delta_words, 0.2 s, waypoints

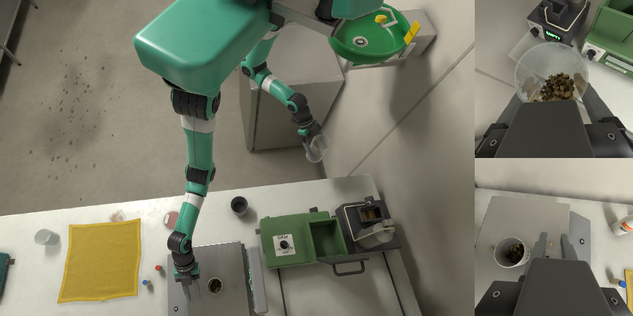R -158 1091 -21, 12 75 -65, -99 3 -15, 24. L 342 1038 530, 47 73 -49, -72 0 -69, 71. Base. Camera 1273, 0 90 43, 100 0 0

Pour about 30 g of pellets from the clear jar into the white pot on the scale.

R right 3 down 15 near 4 tipaway 7 cw 7 tipleft 1 L right 0 close 5 B500500500
